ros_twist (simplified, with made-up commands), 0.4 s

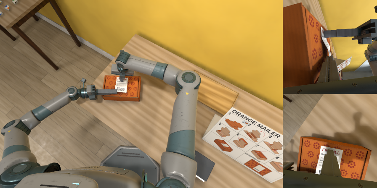R 653 38 93, 6 20 -98, 4 -98 -20, 0. L 562 69 98, 17 -97 -15, 3 -15 99, 0. Base. Camera 182 -162 1042, 37 6 -93, 7 -100 -4

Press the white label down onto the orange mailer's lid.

right_twist: {linear: {x: -0.002, y: 0.001, z: 0.000}, angular: {x: 0.00, y: 0.00, z: 0.00}}
right_gripper: {position: 0.000}
left_twist: {linear: {x: -0.002, y: -0.001, z: 0.004}, angular: {x: 0.00, y: 0.00, z: 0.00}}
left_gripper: {position: 0.013}
cmd_vel: {linear: {x: 0.000, y: 0.000}, angular: {z: 0.000}}
